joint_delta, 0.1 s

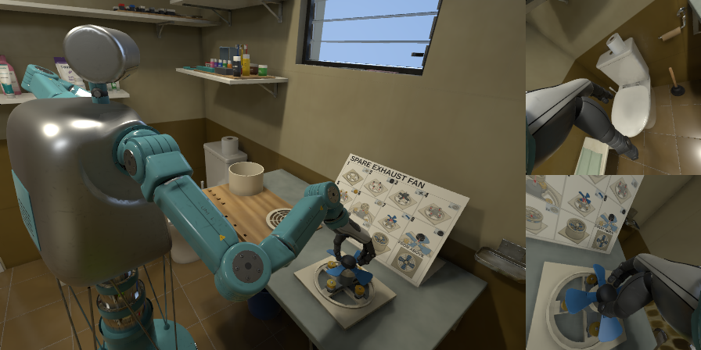R joints 2 57 14 104 28 -86 58, 419 -579 108, 0 0 -100, 55 -83 -1, 43, tips 15 18 124, 24 76 125, 7 76 125. L joints 27 109 -46 135 43 -49 86, 366 446 156, 0 0 -100, -91 -42 0, 96, tips 15 12 123, 21 -106 124, 4 -106 125. Torso joints 327. Base. Camera -194 -767 627, 69 59 -42, 66 -75 4

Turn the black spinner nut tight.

R397530593477662657238500t499501500i500500500m500501500 L500499501499501499499500
